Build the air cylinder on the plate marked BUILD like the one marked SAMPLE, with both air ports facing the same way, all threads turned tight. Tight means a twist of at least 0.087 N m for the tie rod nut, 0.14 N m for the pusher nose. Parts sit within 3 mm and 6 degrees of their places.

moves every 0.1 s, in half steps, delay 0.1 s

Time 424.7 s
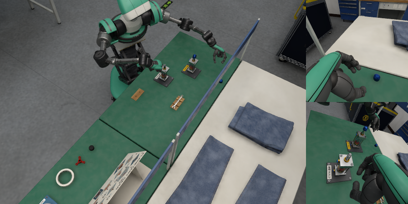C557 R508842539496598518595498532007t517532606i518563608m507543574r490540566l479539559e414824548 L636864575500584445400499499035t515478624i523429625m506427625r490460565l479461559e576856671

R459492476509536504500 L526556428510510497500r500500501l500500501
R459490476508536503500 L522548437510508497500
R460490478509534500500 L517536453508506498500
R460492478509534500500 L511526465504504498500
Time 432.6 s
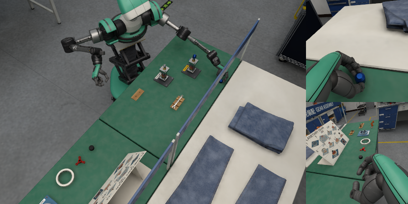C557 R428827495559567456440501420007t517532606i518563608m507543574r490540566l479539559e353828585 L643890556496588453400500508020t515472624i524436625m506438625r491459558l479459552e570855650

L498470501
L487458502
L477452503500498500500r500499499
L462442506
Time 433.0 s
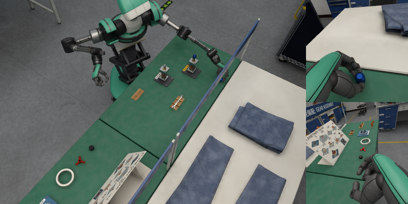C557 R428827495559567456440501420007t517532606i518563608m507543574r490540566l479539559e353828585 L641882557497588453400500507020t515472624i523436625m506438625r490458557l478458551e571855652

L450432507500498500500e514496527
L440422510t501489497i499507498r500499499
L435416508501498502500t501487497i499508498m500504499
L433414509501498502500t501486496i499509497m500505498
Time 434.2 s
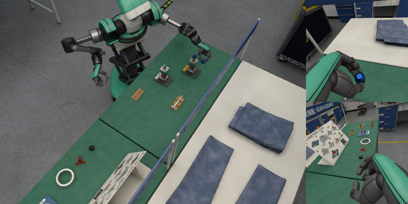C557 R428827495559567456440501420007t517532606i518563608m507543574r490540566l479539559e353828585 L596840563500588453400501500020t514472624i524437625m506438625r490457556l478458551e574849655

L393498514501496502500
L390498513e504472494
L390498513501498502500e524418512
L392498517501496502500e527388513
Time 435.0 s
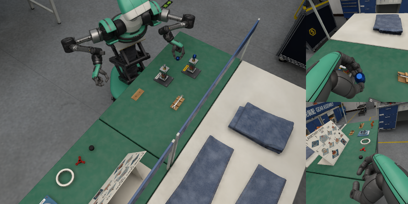C557 R428827495559567456440501420007t517532606i518563608m507543574r490540566l479539559e353828585 L550839570504588453400501494019t514472624i524437625m506438625r490457556l478458551e576826652

L405496517501496502500e465422466
L420498514e464436469
L437502509503498501500t504486497m500504499e465450475
L462512506e478464489
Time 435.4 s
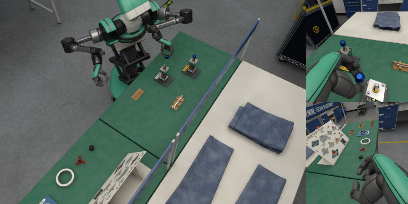C557 R428827495559567456440501420007t517532606i518563608m507543574r490540566l479539559e353828585 L531839573505588453400501491020t514472624i524437625m506438625r490457556l478458551e569809646

L484522504501500502500t503489497i498508498m500503499e489482496
L496518502t502490497e499494503
Lt502491498i498508498m500502499
L500500500i499508498
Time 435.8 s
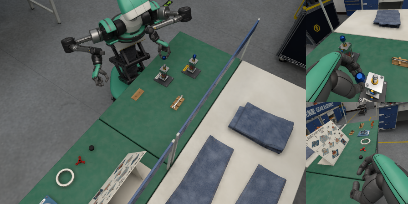C557 R428827495559567456440501420007t517532606i518563608m507543574r490540566l479539559e353829585 L527843573505588454400501490020t515472624i523437625m506438625r490457556l478458551e566803644

hold
hold
hold
L503502485501500502500e492488497
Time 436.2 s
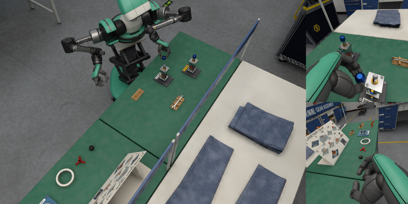C557 R428827495559567456440501420007t517532606i518563608m507543574r490540566l479539559e353829585 L527842573505588454400501490020t515472625i524437625m506438625r490457556l478458551e566803644

L506504468503500501500e483476493
L505502462503500501500t501489497e479474490
L505504462503500501500t501488497i498508497m500503499e483478493
L505502466501500502500t501489497m500502499e484486490
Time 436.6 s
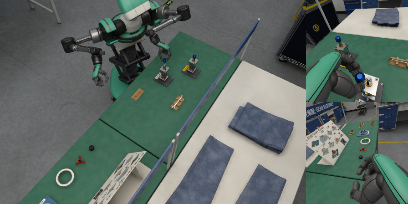C557 R428827495559567456440501420007t517532606i518563608m507543574r490540566l479539559e353828585 L528843566504589455400500490020t515472624i524437625m506438625r490457556l478458551e563800643

L505504475501500502500
L502506486t502490498i499507498
L500510496m500502500
L500512500
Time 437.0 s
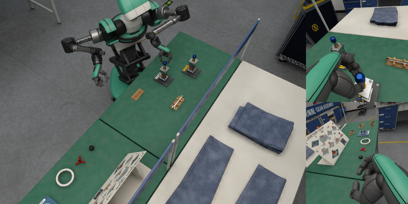C557 R428827495559567456440501420007t517532606i518563608m507543574r490540566l479539559e353828585 L529845561504590456400499490020t514472624i523437625m506437625r490457556l478458551e560799641

L500514500
Lm500503498
hold
Lt501488497i499509497m500504498
Lt502487496
L500504500500504500500t502486496i498510497m500505498
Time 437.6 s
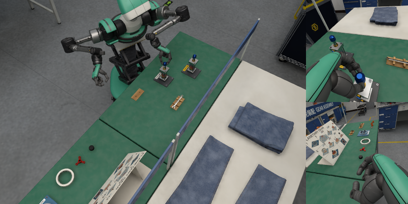C557 R428827495559567456440501420007t517532606i518563608m507543574r490540566l479539559e353828585 L529846561504589455400499490020t515472624i524437625m506438624r490457556l478458551e561799640

L503504501500522500500
L504504500500542500500
L504504500500554500500e541510555
L504504500501562502500
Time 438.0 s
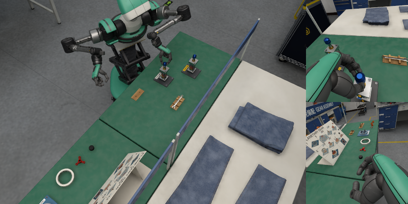C557 R428827495559567456440501420007t517532606i518563608m507543574r490540566l479539559e353828585 L529846561495589455401499511020t516472624i524437625m506438624r490457556l478458551e567801648

L504504500502568499500
L506504499500572500500
L505504497500576500500e535536565
L505504497500580500500t500486496m500504499
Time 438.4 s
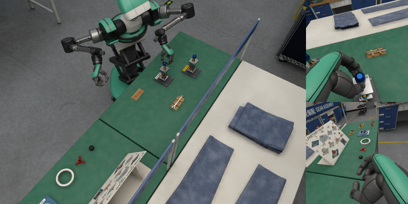C557 R428827495559567456440501420007t517532606i518563608m507543574r490540566l479539559e353828585 L530846561474590464418499558020t516472624i524437625m506438624r490457556l478458551e576808662

L503504496500582500500
L503504496499582503500
L502504495499584503500
R500500500 L502504495498584501500
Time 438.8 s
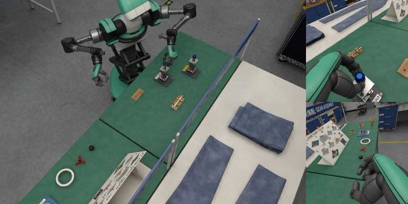C557 R428827495559567456440501420007t517532606i518563608m507543574r490540566l479539559e353828585 L530847561458590486466499594020t515472624i524437625m506438625r490457556l478458551e579816667

L502504495500582500500e495530460
L499504494500580500500
L497504495498578501500
L498504496498574501500
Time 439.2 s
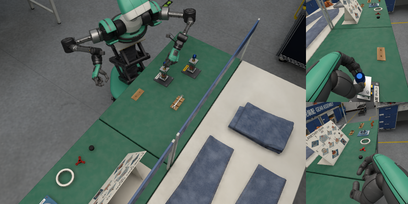C557 R428827495559567456440501420007t517532606i518563608m507543574r490540566l479539559e353828585 L530847560457590509518499598020t515472624i524437625m506438625r490457556l478458551e578821659

L498504496500570500500
L496504497500566500500e459504424
L497504499500560500500
L497504499500552500500
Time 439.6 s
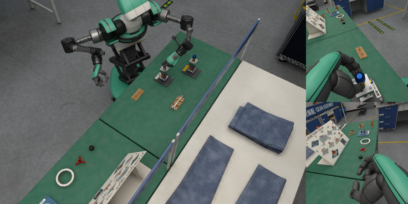C557 R428827495559567456440501420007t517532606i518563608m507543574r490540566l479539559e353828585 L530847560467590529565499576020t515472624i524437625m506438625r490457556l478458551e571824643

L498504501500532500500
hold
hold
L501502502t500490498i499508498m500503499
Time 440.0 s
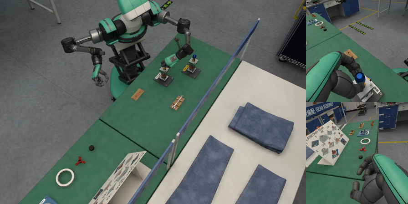C557 R428827495559567456440501420007t517532606i518563608m507543574r490540566l479539559e353828585 L529847560475590536581500558020t515472624i524437625m506438625r490457556l478458551e565824635

L500500500500496500500t500497499i500503499m500501499
L499502503497472499500t500501500i500499500m500499500
L500504504496446497500t500501500i500498500e550498571
L501504506494428492500t501501500i499497500m500498500
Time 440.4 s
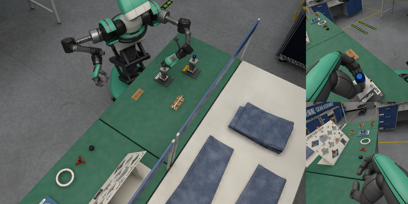C557 R428827495559567456440501420007t517532606i518563608m507543574r490540566l479539559e353828585 L529847559471590531572500570022t514474624i524436625m506437624r490457556l478458551e570824643

L500498509491420487500t501502500i500498500m500497500
L498498510492414484500t501503500i500497500m500496500
L495496507495412482500e515444564
L494496505499412480500t500501500i500497500m500497500r500501502l500501501e498432537
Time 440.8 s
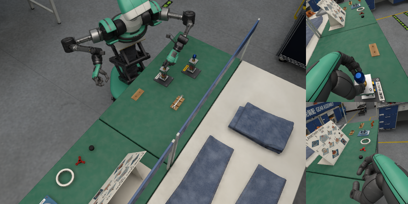C557 R428827495559567456440501420007t517532606i518563608m507543574r490540566l479539559e353828585 L530847560469595506519500598028t515476624i524433625m506433624r490457556l478458551e577816660

L496498505502412481500r500501504l500501503e486436507
L495500503506410481500m500498501r500503505l500501503
L496500500511404481500r500501506l501502506
L497496499512404480500l500500503e437434424
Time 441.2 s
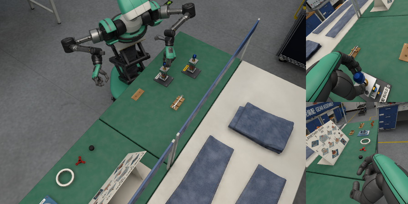C557 R428827495559567456440501420007t517532606i518563608m507543574r490540566l479539559e353828585 L529847560483598492454499589031t515477624i524430625m506431625r490460560l478460554e572803656

L497498499514408484500r500500504l500500503
L497498499516416487500l500500502
L497500499518426491500r500500502e429478426
L497500499512446494500
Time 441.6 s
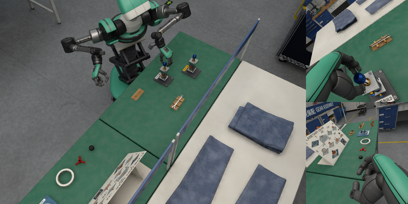C557 R428827495559567456440501420007t517532606i518563608m507543574r490540566l479539559e353828585 L529847560497600494412500548031t515477624i524430625m506430625r490460565l478460558e561796643

L497500499507474496500r500500501l501500501
hold
hold
hold
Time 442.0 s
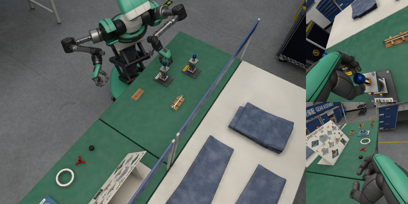C557 R428827495559567456440501420007t517532606i518563608m507543574r490540566l479539559e353828585 L529847560501600500403501525031t515477624i524430625m506430625r490460566l479461559e554794636

L501498502t500495500i500505500m500505500
hold
Li500505500m500506500
L501500502500504500500t500501500i500505500m500506500
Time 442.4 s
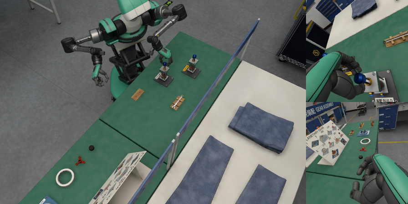C557 R428827495559567456440501420007t517532606i518563608m507543574r490540566l479539559e353828585 L529847560500600500403500525026t515474624i524434625m506434626r490460566l479461559e554794637

L500500500500526500500t500502500i500505500m500506500
L500500500500550500500i500505500m500506500
L498500501498564501500t500495499i500502499m500501499e542508544
L496500502499572503500t500489498i499504499m500503498r500500498l500500498
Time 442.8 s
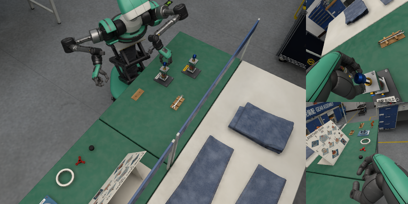C557 R428827495559567456440501420007t517532606i518563608m507543574r490540566l479539559e353828585 L530847560501600500410501543022t515476625i524438626m506440626r490460566l479461559e557795640

L496498500501580502500t501484497i499506498m500504497r500500497
L497498499500586500500t501486497i498508497m500507497l500500497e547528552
L497500499498590501500t501488497i498509497r500500497
L496500500498592501500r500500497l501499498
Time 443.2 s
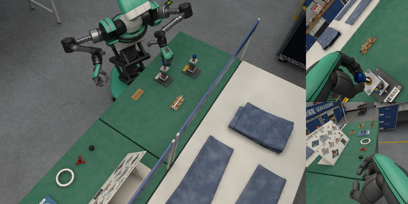C557 R428827495559567456440501420007t517532606i518563608m507543574r490540566l479539559e353828585 L529847560500600501449500586019t515472624i524437626m506439625r490460563l479461557e568799651

L496500500498596501500r500500497l501499498e532546533
L496500500498598501500r500500497l500499498
L496498500500600500500
L496500500500600500500i499508498r500499497l500500498
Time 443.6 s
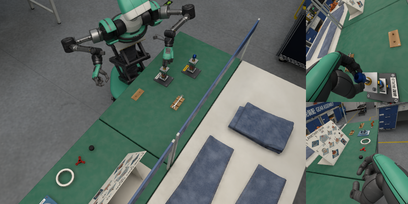C557 R428827495559567456440501420007t517532606i518563608m507543574r490540566l479539559e353828585 L529847560501600500518500598019t515472624i524437625m506440625r490460560l479460554e575809658

L496500500499598503500e494542462
L496500502499596503500t502487497i499507498l500499498
L496500502500592500500m499506497r499499498
L498500501499588498500e465514435
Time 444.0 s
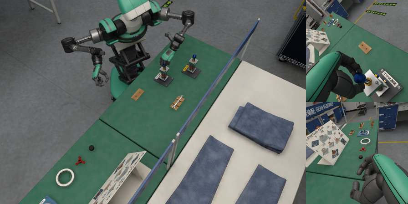C557 R428827495559567456440501420007t517532606i518563608m507543574r490540566l479539559e353828585 L529847560500600500579500561019t515473624i524438626m507440625r491459557l479459552e574818650

L499500503500582500500
L499500503500576500500m500505498r500498499l500500499
L500500500500570500500
L500500500500560500500e453490452
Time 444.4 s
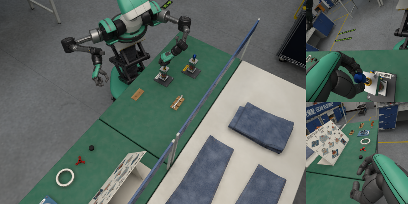C557 R428827495559567456440501420007t517532606i518563608m507543574r490540566l479539559e353828585 L528847560499600500600501497019t516473624i524438626m506440625r490457556l478458551e563821633

L501500502499536498500
L501500502499514498500t500489497i499507498m500504498
Lt499492498i499506498m500503499
hold
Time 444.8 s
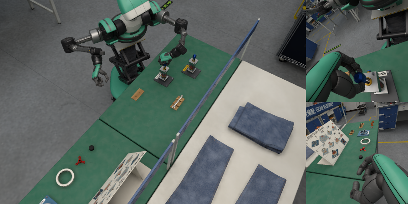C557 R428827495559567456440501420007t517532606i518563608m507543574r490540566l479539559e353828585 L528847560499600500597500474019t516473624i524437626m506440625r490457555l478458551e559820629

Lt500494499i499504499m500502499
Lt500498500i500501500m500501500
L500500500500496500500t501500500i500499500m500499500
L500498500500472500500t500501500i500499500m500499500
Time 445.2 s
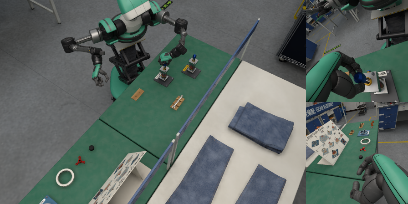C557 R428827495559567456440501420007t517532606i518563608m507543574r490540566l479539559e353828585 L528847560500600500597500475021t515474625i524437626m506440625r490457555l478458551e559820630

L500498500500442500500t500502500i500498500m500498500
L501498502500424500500t500502500i500498500m500497500
L501498502500416500500t500505500i500494500m500493500r500501501l500501501e552492572
L501498502500410500500t500502500m500493500r500501502
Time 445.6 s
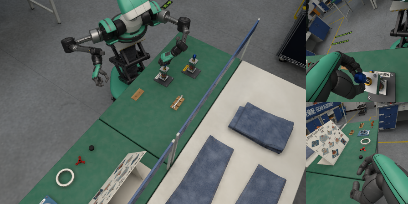C557 R428827495559567456440501420007t517532606i518563608m507543574r490540566l479539559e353828585 L528847560500600500599500511024t515475625i524435626m506438625r490457555l478458551e566821637

L498500501500404500500i500497500r500502506l501502505
L498500501498398501500t500498500r500501504l501501504e528468569
L501498502498394501500r500502507
L502496504500396500500r500501505l500500502
